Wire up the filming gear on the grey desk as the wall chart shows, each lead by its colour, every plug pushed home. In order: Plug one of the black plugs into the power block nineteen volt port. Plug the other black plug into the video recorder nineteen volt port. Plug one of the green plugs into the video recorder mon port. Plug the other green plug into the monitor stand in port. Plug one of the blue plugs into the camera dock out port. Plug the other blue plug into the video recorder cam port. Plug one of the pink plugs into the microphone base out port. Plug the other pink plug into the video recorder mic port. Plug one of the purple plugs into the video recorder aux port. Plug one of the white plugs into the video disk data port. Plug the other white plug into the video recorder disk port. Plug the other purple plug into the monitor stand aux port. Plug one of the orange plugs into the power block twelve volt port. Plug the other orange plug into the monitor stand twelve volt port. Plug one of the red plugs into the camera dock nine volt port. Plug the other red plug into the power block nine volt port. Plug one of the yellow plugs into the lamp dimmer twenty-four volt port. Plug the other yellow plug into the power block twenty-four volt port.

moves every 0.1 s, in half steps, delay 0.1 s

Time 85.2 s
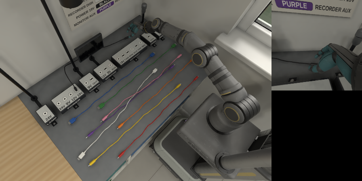C564 R497699446436575484473498596018t513517605i513559606m505537562e580647367

R493510515497514512500t500503500i500498500m499500500
Rt501511498i501491498m500500499
Rt499497501i499508502m500500501
hold
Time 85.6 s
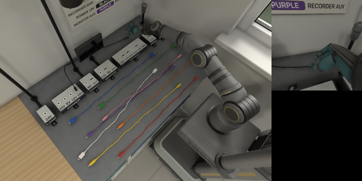C564 R496700448429569488482498598007t513525604i514551604m505537562e580649367

R500500500500502500500
R500500500
hold
hold
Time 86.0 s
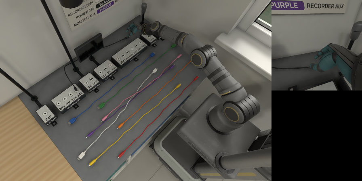C564 R496700449429569489483498598011t513523604i513556605m505537562e580649367

hold
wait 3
R498516504
R496532506
R491548509
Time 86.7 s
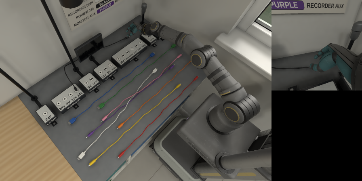C564 R496701449429569489483498599012t513522604i513556605m505537562e580649367

R491550509
R492546505
R496538502
R498526500
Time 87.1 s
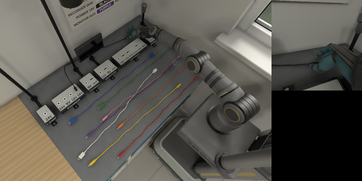C564 R495709450429569489483498599012t513522604i513556605m505537562e578660367

R500518500
hold
hold
R500504500
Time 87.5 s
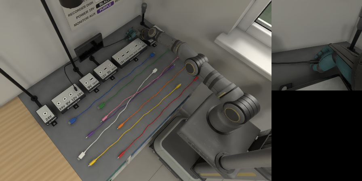C564 R494711450429569489483498599012t513522604i513556605m505537562e577664367

Rt499499501
hold
hold
Rt499502500i500498500
Rt499505500i500496500
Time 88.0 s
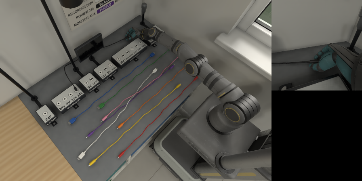C564 R495711450428569489483498599012t514522605i513556605m505537562e577665367

Ri500496500
Rt498505500i500496500
Rt498505500i500495500
Rt498505500i500495500
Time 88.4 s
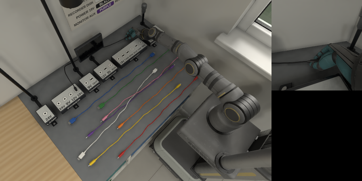C564 R494711450428569489483498599006t515526605i513552605m505537562e577665367

Rt498506499i500495500
Ri500496498
Rt499508497i501492497m500500498
Rt500512496i502489496m500500497
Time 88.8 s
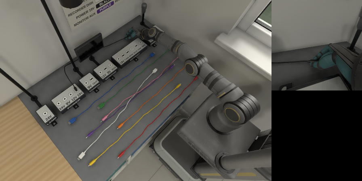C564 R494711450428569489483498599003t514528605i513550606m505537562e577665367

hold
Rt499512496m500500497
Rm500500497
Ri502490496
hold
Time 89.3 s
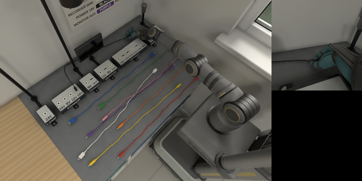C564 R494711450428569489483498599001t515529605i513549605m505537558e577665367

Rm500500497
hold
R500500500
R502492500m500500498
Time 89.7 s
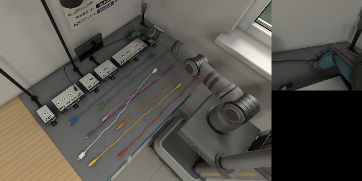C564 R494711450428569489483498599001t515529605i514550605m505537555e577665367

R502482498
R504466494t499509497i501491497m500501498
R509450487t499506498i500494498m500501499
R516440471500504498500t500505499i500495499m500500501
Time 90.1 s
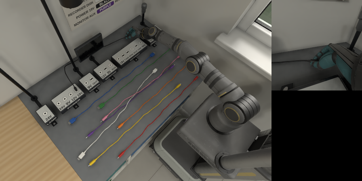C564 R495709450428569489483498599002t514529605i514550605m505538553e578661367

R524438452498508496500
R530448430499512492500t500506498m500499502
R537464415499516490500t500507498i501493498
R541480407497516488500t500508497i501492497
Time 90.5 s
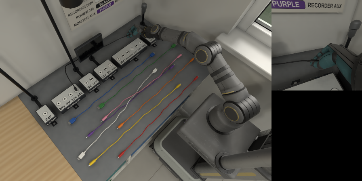C564 R498700443429570492487498599002t514529605i513550606m505537554e582642366

R542492405497516490500t500509497i501491497m500501499
R539504413497510492500t501510497i502490497e546432480
R534512424498506494500t501511496i502489496m500501498
R528516444
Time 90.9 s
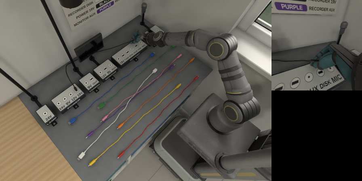C564 R503699430432573497495500600002t514529605i513550605m505538554e587626361

R519516461
R512512477t500510497i501492497
Rt500506499i501495499
Rt499505499i500496499m500500501
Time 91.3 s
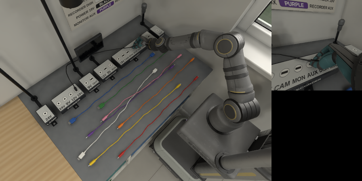C564 R506701423433574497496500600002t515529604i513549605m505538553e593623362

Rm500499502
Rt500505498m500499503
hold
Rt500504499i501496499m500500501
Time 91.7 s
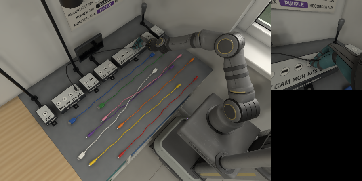C564 R507702423433574497496500600002t515529605i513550605m505537555e594623362

R500500500t500501500i500499500m500500499
R500502500t500499500i500501500
Rt500499500i500501500
R500500500t500498500i500502500
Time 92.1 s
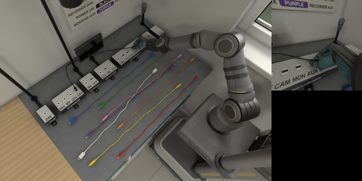C564 R506702423433574497496500600003t515528605i513551606m505537555e594623362

R500486500t500497500i500503500
R500472502498496500500t500494500i500506500m500500501
R500468502496488496500t499493500i500507500m500501503
R500470504492476493500m500500504
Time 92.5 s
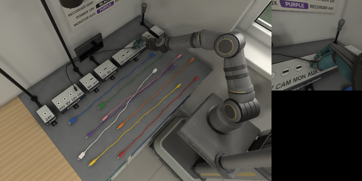C564 R506700423433574496495500600009t514524605i513555606m506537555e593623362

R498476506491466487500t499497500m500500502
R498478506491460483500t499499500m500500505
R496480504496458476500m500500504
R496480502501462468500
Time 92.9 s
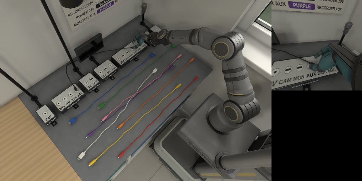C564 R506697423440578482479506598016t513520605i513559606m506537560e589620358

R496482500507468460500
R496484500513476457500m500500501
R496486500518484453500
R494488500522490454500
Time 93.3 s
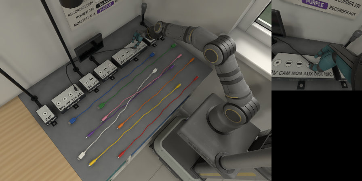C564 R506695423460588476464508593016t513520605i513559606m506537562e581621353

R494488498524498452500
R494488498526502452500
R494488498526508452500
R492486497526510454500
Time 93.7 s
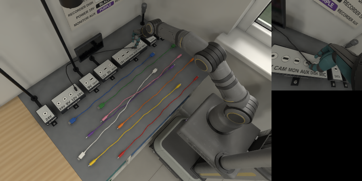C564 R506693423483598486464507593016t513520605i513559606m506537562e572624347

R492486497524514454500
R492486497524514454500
R492488497521516458500
R494490498519514463500
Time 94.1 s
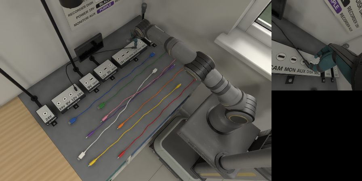C564 R506692423507600498471504596016t513520605i513559606m506537562e563630341

R496492498514512473500
R498492500512508481500
R498496500507506489500
hold
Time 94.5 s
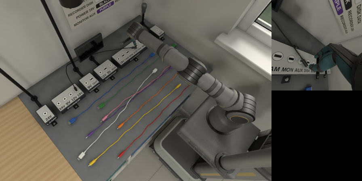C564 R505690423521598505477500597016t513520605i513559606m506537562e559637340

hold
R502498502500500498500
hold
hold
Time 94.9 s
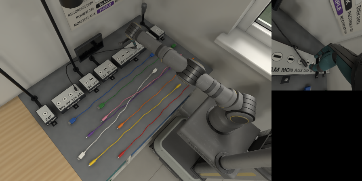C564 R505690423523597506478500598016t513520605i513559606m506537562e558639340

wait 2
Rt499497500i499504500
Rt499488501i499514501
Rt499477500i499523500
Rt500474498i500525498
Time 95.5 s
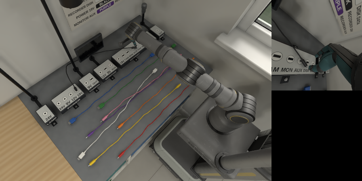C564 R505690423524597505478500598026t512514606i512568607m506537562e558639341

Rt501480497
hold
hold
Rt500498500
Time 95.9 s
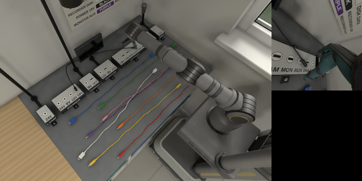C564 R505690423524597505478500598059t513490603i512588604m506537562e558639341

Rt500503501i500499500
Rt500509499i500493501
Rt500514495i500488494
Rt500514489i500489491
Rt500512488i501493489
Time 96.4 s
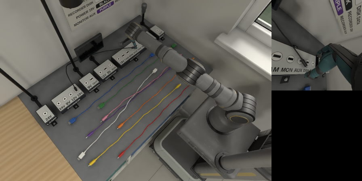C564 R505690423524597505478500598047t513498603i512580606m506537562e558639341

Rt500511491i500493489
Rt501511496i501491494
Rt501509498i501490496
Ri501491499
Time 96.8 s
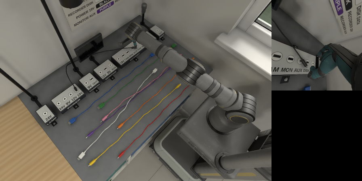C564 R505690423524597505478500598026t513513591i513567593m506537562e558639341

Ri501495500
Rt499500500i501495500
Ri500497500
Rt500501500
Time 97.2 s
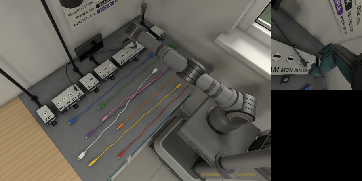C564 R505690423524597505478500598016t514519591i514559592m506537562e558639341

Rt501504500
Rt501502499i501497499
Rt501500500i500499500
Rt500500499
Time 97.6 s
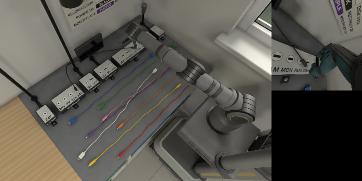C564 R505690423524597505478500598013t514521590i515556591m506537562e558639341

Rt500501500i500501500
Ri500501500
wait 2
R500516500500502500500
R500532498500504500500
R500552498500508500500
